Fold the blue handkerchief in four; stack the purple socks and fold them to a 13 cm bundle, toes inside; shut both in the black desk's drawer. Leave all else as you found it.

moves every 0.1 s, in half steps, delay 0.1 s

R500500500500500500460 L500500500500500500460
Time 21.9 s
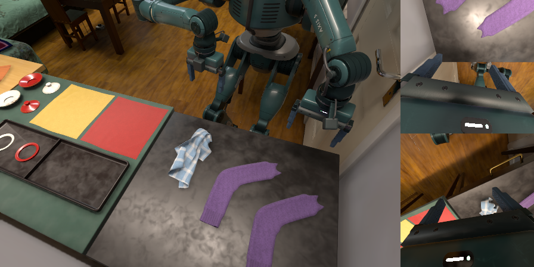C552 R500628403500600501583500444110e449581458 L572625344500600499417500556110e553534407

R490502513500508500460 L484494499500506500460
R478504532500518500460 L459484494500514500460
R463504553500530500460 L435472490500522500460e489500514
R454506569500538500460 L418466488501528499460e496494513
R449508576500544500460 L422468489501528499460e500494508
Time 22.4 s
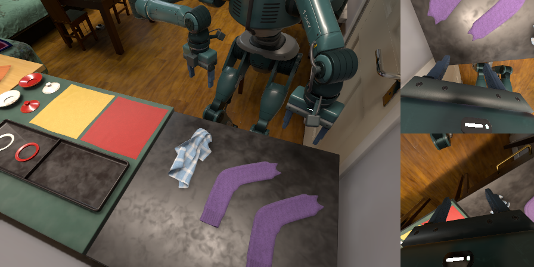C552 R493629414500600500569500427072e441582468 L559620342500600500427500569069e552533410

R448508578500546500460 L439474492501522501460e503494503
R449506576500544500465 L463486495501512501468e506496500
R451506575500542500500 L486494498500504500500e504496498
R459506563501534499500
R470504543501524499500 L500500500
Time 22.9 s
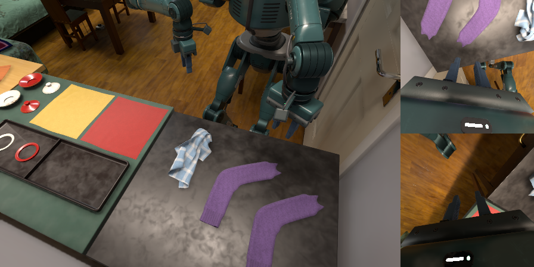C552 R480631435500600499535499406028e432583493 L550616341500600500435500576028e552532410

R482504527501516501500
R490502516501508501500
R495502509501504501500
hold
hold
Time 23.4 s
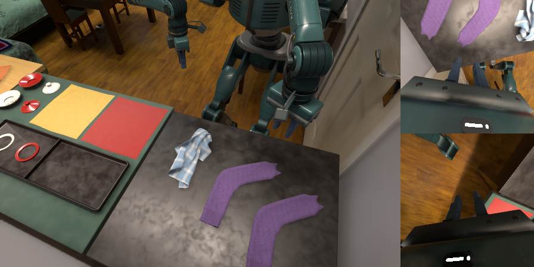C552 R477631439499600500527500404028e431584498 L550616341500600500435500576028e552532410

hold
B503498503
B511492509
B521485518
B530478526
B537474533
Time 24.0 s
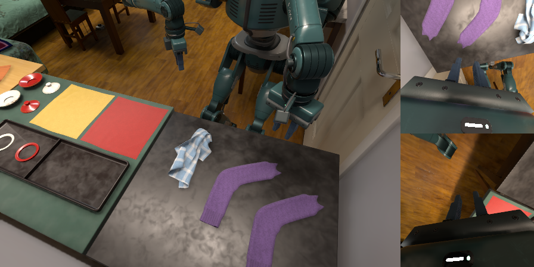C552 R472631433499600500531500405028e421584488 L548616338500600500432500573028e546532406

R499500499 B542471536
B543470537
B542471536
B537474533
B531478528
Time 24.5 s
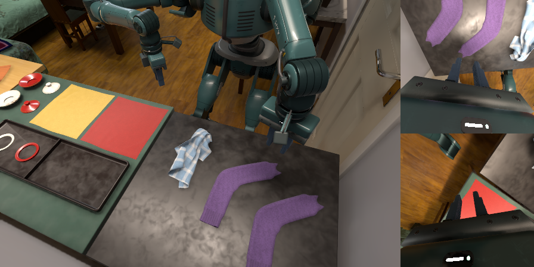C552 R454631410500600500543500410028e396583457 L543616326500600500423500563028e532532394

B522484520
B512491511
hold
hold
hold
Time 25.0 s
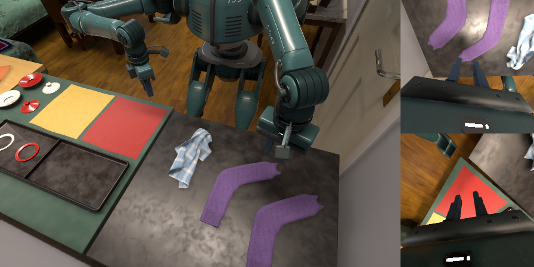C552 R448631401500600500548500412028e390583448 L541616322500600500419500559028e528532390

hold
hold
hold
L512502462487510488500
L525502419472522474500e490524485
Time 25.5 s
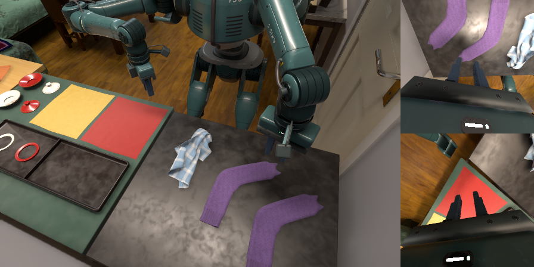C552 R449631401499600500548500412028e390583448 L543616319504600496421506561028e528534390

L527500393464530465500e491532478
L527492379459536461500
L521482368457540461500
L512476365455544460500
L501472366454548459500
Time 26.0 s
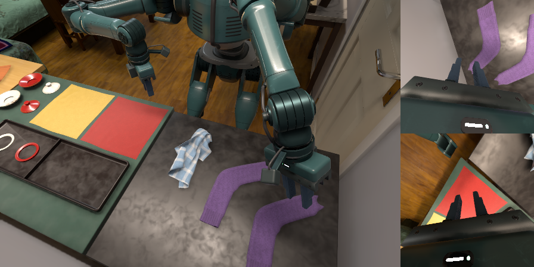C552 R449631401499600500548500412028e390584448 L549613286528584454455553572028e525545382

L486466367454552459500e501548470
L471458371454554459500e508548469
L463452379454554459500e512550467
L459448392455556454500
L462452409458554449500
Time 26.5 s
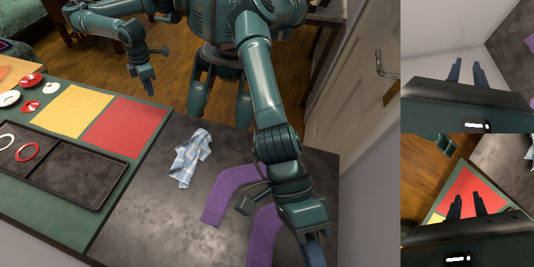C552 R449631401499600500548500412028e390584448 L541601252520545413516586548028e527559373

L490486438472544437500
L519520463487530427500
L533526479495520421500
L532514492498512418500
L516492498495510418500
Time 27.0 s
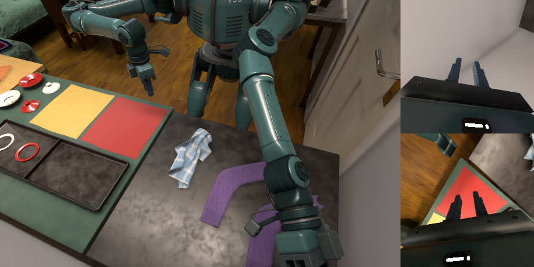C552 R449631401499600500548500412028e390584448 L545603242516522404579555526028e528577369

L493472499492512418500
L476458499490512418500
L463456501490512418500
L465466502490510418500
L470478502491508420500
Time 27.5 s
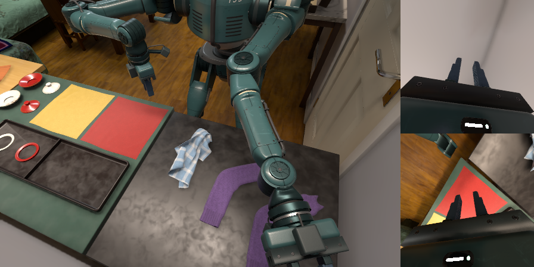C552 R449631401499600500548500412028e390584448 L538594243514500401597482514028e525593372

L480494503494506431500
L489502503495504448500
L496502502495502470500
hold
hold
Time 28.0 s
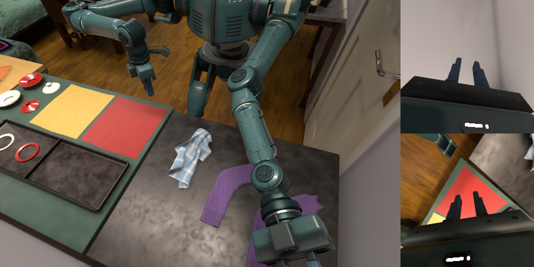C552 R449631401499600500548500412028e390584448 L535593243508490401583445512028e528604373

L500500500
L500502500501500496500
L494504500498500473500
L487502502495502448500
L475494503491504428500
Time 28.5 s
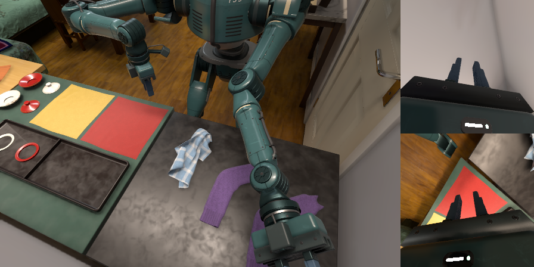C552 R449631401499600500548500412028e390584448 L534594243506487401570430513028e530608373

L461476507485506417500
L445454508481506413500
L435436510478506413500
L437444511480508414500
L445470508484506416500
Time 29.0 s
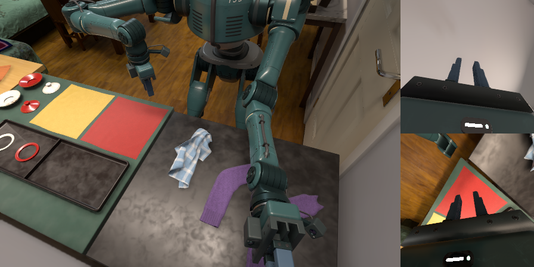C552 R449631401500600500548500412028e390584448 L519582246483473405498404528028e542615370

L452504504488504414500
L455528504492504412500
L455558507501506412500e583488477
L452574512508508414500e581474475
L450568524517512422500e567460476
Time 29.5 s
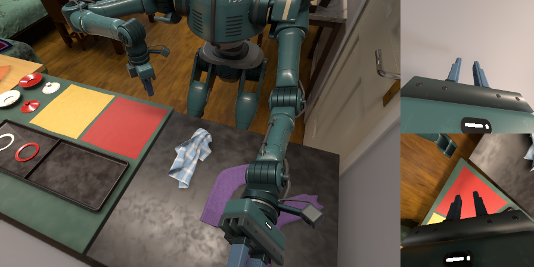C552 R449631401499600500548500412028e390583448 L506592248462492408429438534028e561612364

L441552538525516433500
L434542564532524437500
L429542592538532437500
L433544613535540434500
L445546624529546431500
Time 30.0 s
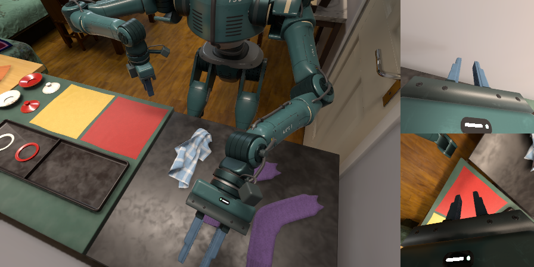C552 R449631401499600500548500412028e390583448 L489605269452544424412480544028e570599359

L463540625521550432500
L480528625513554432500
L496518623508558433500
L507512623508562436500
L517516624510564438500
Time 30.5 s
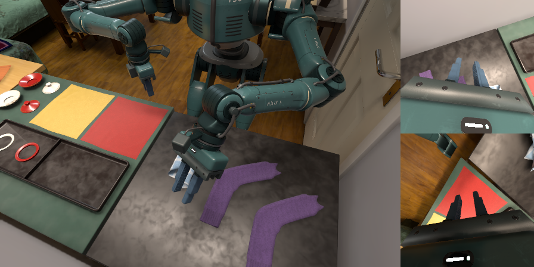C552 R449631401499600500548500412028e390583448 L486614303462581454448522582028e572591358

L524524625510564438500
L528534624513562443500e500472497
L531546618520556450500e501480499
L528564607525544460500e494506500
L521584597529532470500e492532503
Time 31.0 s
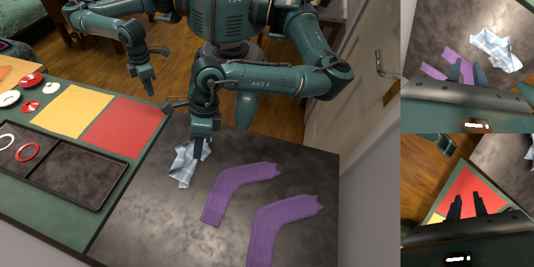C552 R449631401499600500548500412028e390584448 L495626335490598481511520597028e573588357

L513586582529520481500e490542504
L507576562524512490500e493536504
L502552538515506495500
L500526520508502497500
L500510508
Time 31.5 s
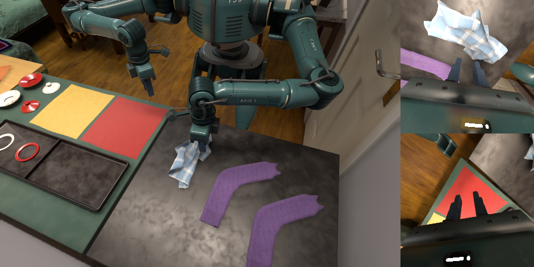C552 R449631401499600500548500412028e390584448 L497643350500600499523500597028e571596358

hold
hold
L500502497
L503522497501498501500
L504546496501496501500
L503560494500496500500
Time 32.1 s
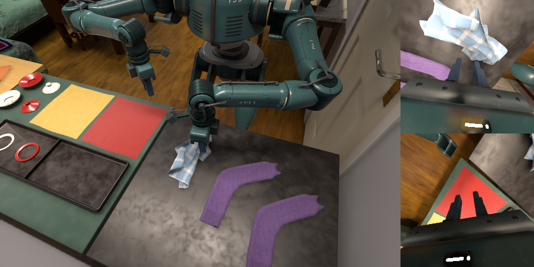C552 R449631401499600500548500412028e390584448 L498647350500600500522500598028e572599359

L504562496500496500500
L503546497
L501528499
L500512500
hold
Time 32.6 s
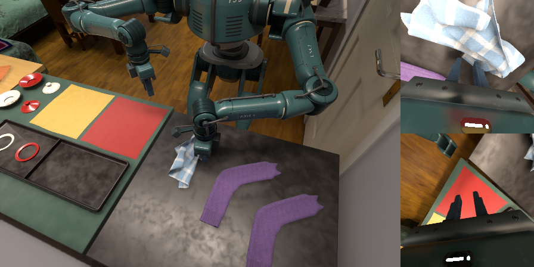C552 R449631401499600500548500412028e390584448 L498660349500600501520499598028e572604360

hold
L500504500
L500510500
hold
hold
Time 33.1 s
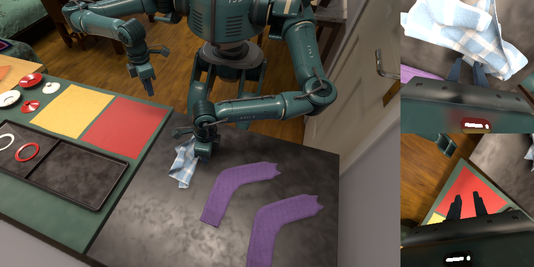C552 R449631401499600500548500412028e390584448 L498660349500600500520500598028e572604360

hold
L500506500
L500508500
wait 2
L500508500499500499490
L500508500499500499490
L500508500500500500490
L501508499500500500491
L501508499500500500492
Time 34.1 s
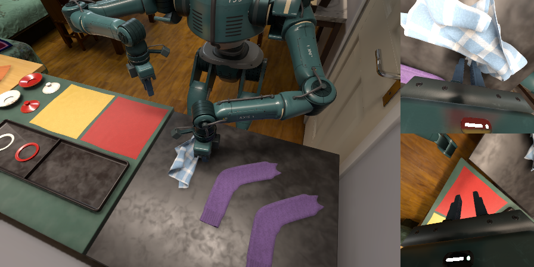C552 R449631401499600500548500412028e390584448 L498660349500600500520500598011e572604360

L501508499500500500495
hold
hold
hold
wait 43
L497482506497498500500
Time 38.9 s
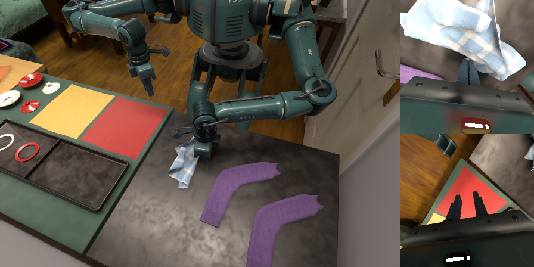C552 R449631401499600500548500412028e390584448 L498660349500600501520499598002e572604360

L493452513494498500500
L486422517492500503500
L485408522493502504500
L484402523494500503500e486450489
L484402523493500502500
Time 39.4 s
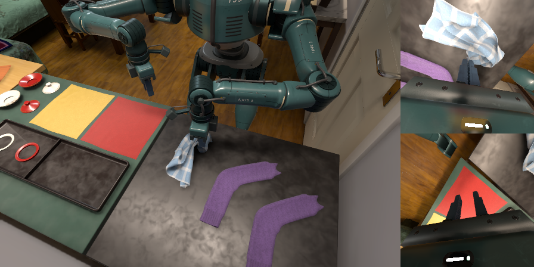C552 R449631401499600500548500412028e390584448 L495640354497600494519506598002e571595358

L484404523493500502500
L485406522493500502500e484430493
L485404522493500502500e484410496
L484404523494500503500e483412503
L482404524494500506500e487416507
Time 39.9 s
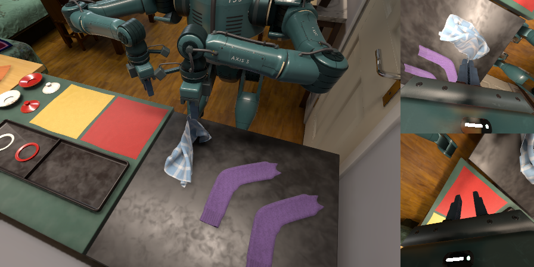C552 R449631401499600500548500412028e390583448 L490613360495599487519514597002e566575357

L482406524496500507500e489424512
L482402524496500507500e486428514
L482406524497502506500e486428520
L481406526497502506500e485428524
L482406524496500507500e487428529
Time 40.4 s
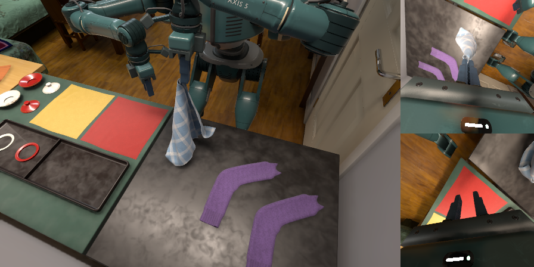C552 R449631401499600500548500412028e390584448 L486586367489598483519518596002e562554362

L482406524496500507500e488428533
L484410523497500506500e485440533
L485428519499500504500e485460524
L490450513499500504500e493468521
L495470509e502472518
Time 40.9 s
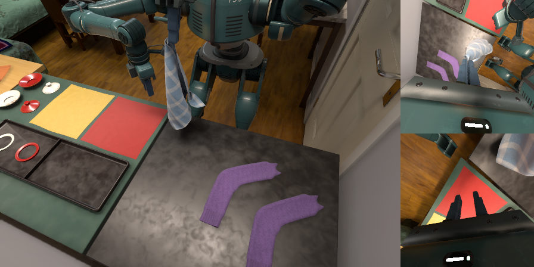C552 R449631401499600500548500412028e390584448 L482565373484597481518522596002e559539370

L497484503499500501500e502480513
L499494501e502490507
L500498500
hold
hold
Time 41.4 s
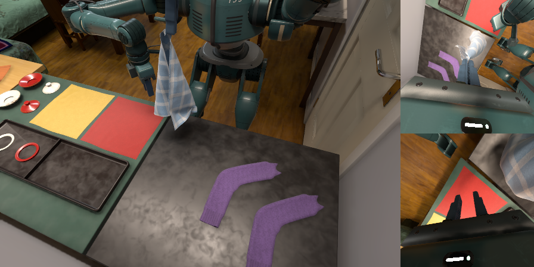C552 R449631401499600500548500412028e390584448 L481562374483597481517522596002e559536372

hold
hold
hold
hold
hold
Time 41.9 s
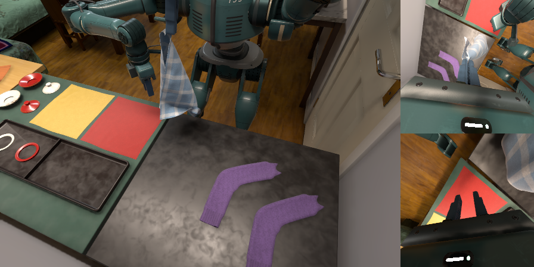C552 R449631401499600500548500412028e390584448 L481562374483597481517522596002e559537372

hold
hold
hold
hold
hold
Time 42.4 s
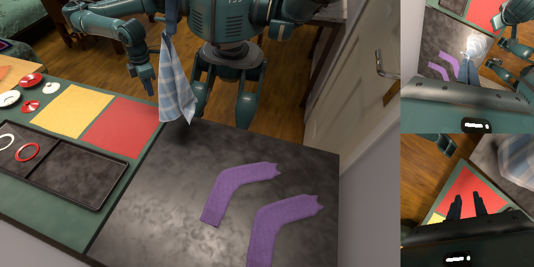C552 R449631401499600500548500412028e390584448 L481562373483597481517522596002e559537372

hold
hold
hold
hold
hold
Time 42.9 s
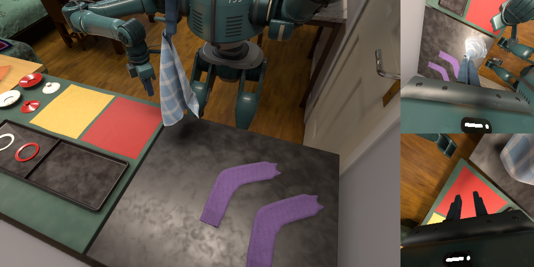C552 R449631401499600500548500412028e390584448 L481562373483597481517522596002e559537372

hold
hold
hold
hold
hold
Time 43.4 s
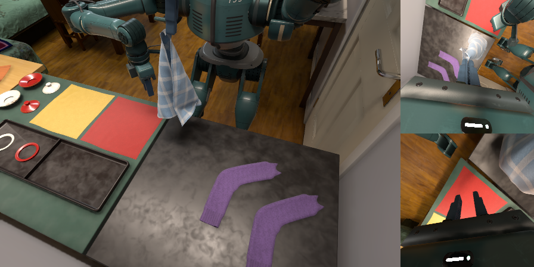C552 R449631401499600500548500412028e390584448 L481562373483597481517522596002e559537372

hold
hold
hold
hold
hold
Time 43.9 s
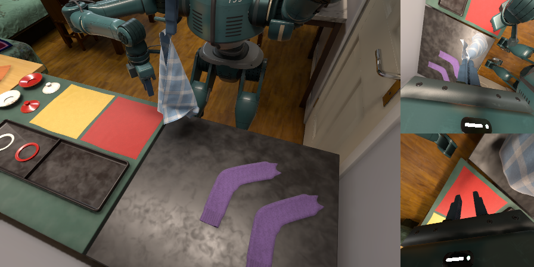C552 R449631401499600500548500412028e390584448 L481562373483597481517522596002e559537372

hold
hold
hold
hold
hold
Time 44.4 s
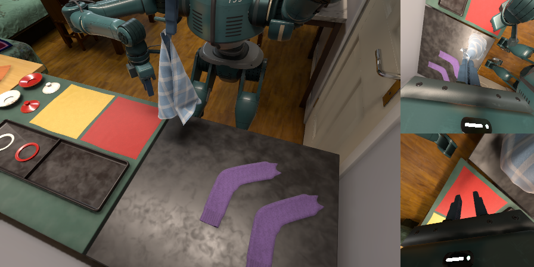C552 R449631401499600500548500412028e390584448 L481562373483597481517522596002e559537372

hold
hold
hold
hold
hold
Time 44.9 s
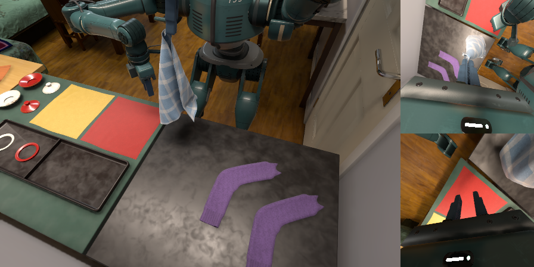C552 R449631401499600500548500412028e390584448 L481562373483597481517522596002e559537372

hold
hold
hold
hold
hold
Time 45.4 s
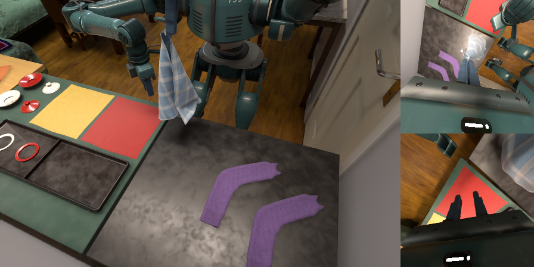C552 R449631401499600500548500412028e390584448 L481562373483597481517522596002e559537372

hold
hold
hold
hold
hold
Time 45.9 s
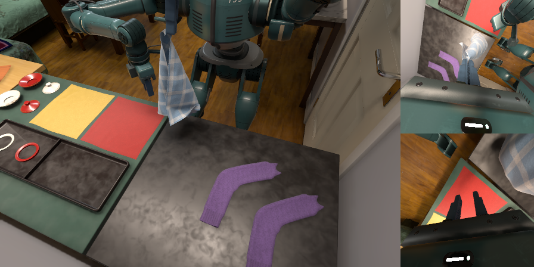C552 R449631401499600500548500412028e390584448 L481562373483597481517522596002e559537372

hold
hold
hold
hold
hold
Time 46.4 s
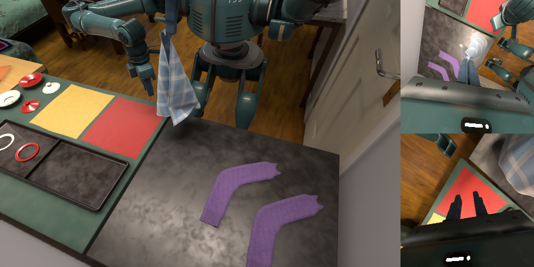C552 R449631401499600500548500412028e390584448 L481562373483597481517522596002e559537372

hold
hold
hold
hold
hold
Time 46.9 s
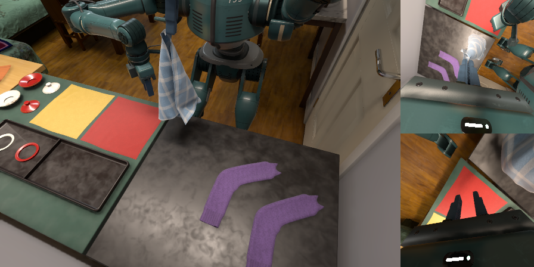C552 R449631401499600500548500412028e390584448 L481562373483597481517522596002e559537372

hold
hold
hold
hold
hold
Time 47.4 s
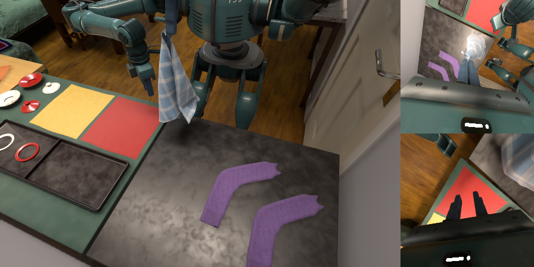C552 R449631401499600500548500412028e390584448 L481562373483597481517522596002e559537372

hold
hold
hold
hold
hold
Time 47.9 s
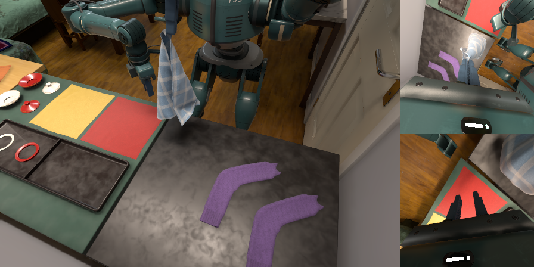C552 R449631401499600500548500412028e390584448 L481562373483597481517522596002e559537372

hold
hold
hold
hold
hold
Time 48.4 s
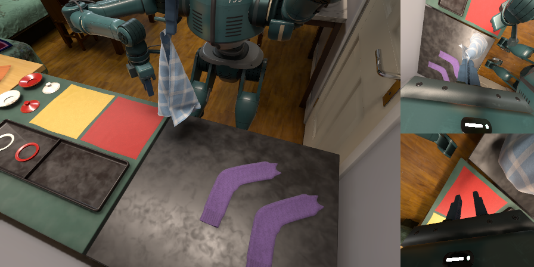C552 R449631401499600500548500412028e390584448 L481562373483597481517522596002e559537372

hold
hold
hold
hold
hold
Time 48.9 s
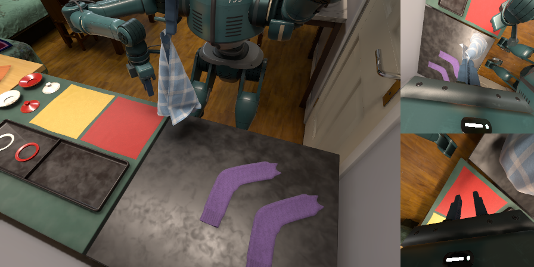C552 R449631401499600500548500412028e390584448 L481562373483597481517522596002e559537372

hold
hold
hold
hold
hold
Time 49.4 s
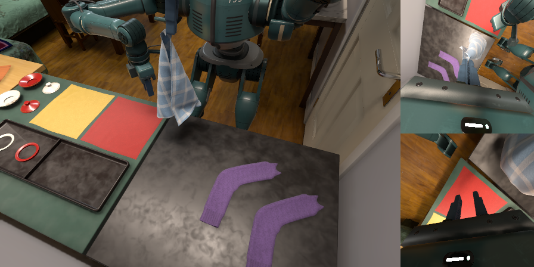C552 R449631401499600500548500412028e390584448 L481562373483597481517522596002e559537372

hold
hold
hold
hold
hold
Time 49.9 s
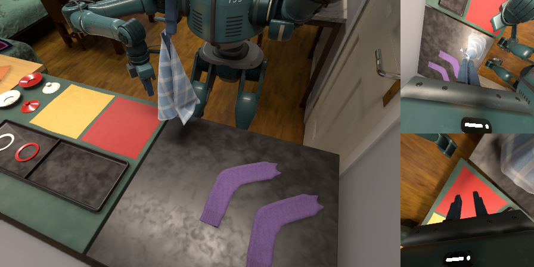C552 R449631401499600500548500412028e390584448 L481562373483597481517522596002e559537372

hold
hold
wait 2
L499500499500498500500
L494500500503486503500
L492500500504472507500
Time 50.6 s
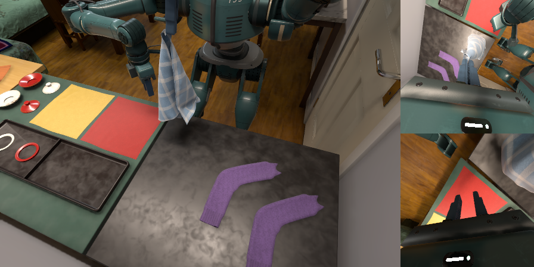C552 R449631401499600500548500412028e390584448 L481562373483597481515522596002e559536372

L489500500506462508500
L486500500507456510500
L484500499509454508500
L486500500509454508500
L486500500507454510500e493488510
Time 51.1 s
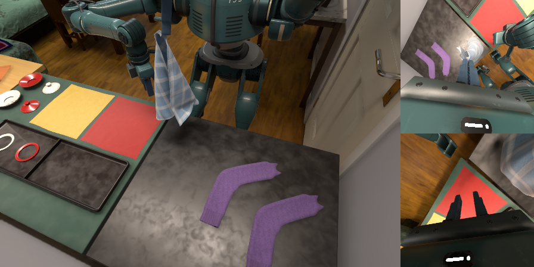C552 R449631401499600500548500412028e390584448 L477562373483597481475515596002e556535374

L486500500507454510500e493486510
L484498499509454511500e492490509
L484500499509454511500e492492509
L486502500507454510500
L486500500507454510500
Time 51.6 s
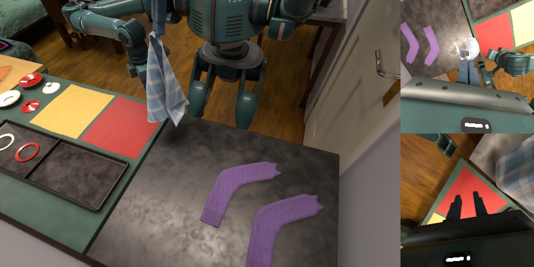C552 R449631401499600500548500412028e390583448 L473562373483597481435504576002e553532377

L487500499507454510500
L487500499507454510500
L484502499510454510500
L484502499510454510500
L486502500507454510500e490490513
